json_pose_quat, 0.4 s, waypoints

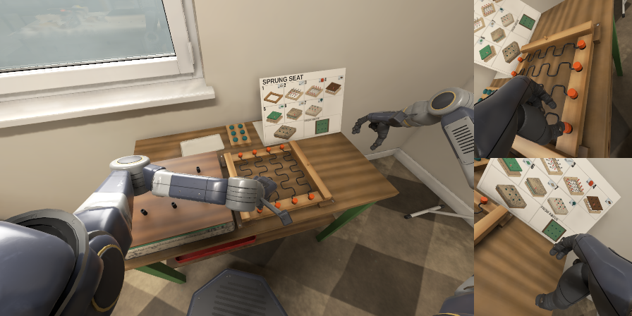R 654 -355 170, 0 0 -100, 90 43 0, 72, tips 15 3 125, 23 90 126, 6 91 126, -10 40 66, -21 39 60. L 387 -24 62, 0 0 -100, -90 44 0, 14, tips 16 -27 124, 15 -68 126, 6 -44 72, -10 -41 65, -21 -39 59. Base. Head 11 50. Camera 110 14 610, 63 13 -77, 19 -98 0
{"right": {"position": [0.654, -0.355, 0.170], "rotation": [0.000, -0.533, -0.846, 0.001], "gripper": 0.072, "thumb": [0.015, 0.003, 0.125], "index": [0.023, 0.090, 0.126], "middle": [0.006, 0.091, 0.126], "ring": [-0.010, 0.040, 0.066], "little": [-0.021, 0.039, 0.060]}, "left": {"position": [0.387, -0.024, 0.062], "rotation": [0.002, 0.528, -0.849, 0.001], "gripper": 0.014, "thumb": [0.016, -0.027, 0.124], "index": [0.015, -0.068, 0.126], "middle": [0.006, -0.044, 0.072], "ring": [-0.010, -0.041, 0.065], "little": [-0.021, -0.039, 0.059]}, "base": [0.000, 0.000, 0.000], "head": [0.196, 0.870]}

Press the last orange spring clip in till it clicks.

{"right": {"position": [0.654, -0.354, 0.171], "rotation": [-0.001, -0.534, -0.845, 0.002], "gripper": 0.073, "index": [0.023, 0.089, 0.126], "ring": [-0.010, 0.040, 0.065]}, "left": {"position": [0.388, -0.025, 0.043], "rotation": [0.000, 0.531, -0.847, -0.002], "index": [0.016, -0.067, 0.126], "middle": [0.006, -0.044, 0.073], "ring": [-0.010, -0.041, 0.066]}}
